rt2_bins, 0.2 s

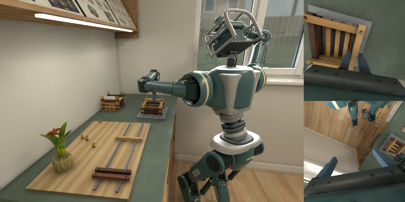R 302 -182 457, 0 0 -100, 0 100 0, 110. L 566 171 106, 0 1 -100, 78 -62 0, 24. Base. Camera -574 776 550, 84 -43 -34, -46 -89 -2

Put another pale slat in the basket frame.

0 128 128 128 128 128 128 0 128 128 127 128 127 128 195 128 128 128
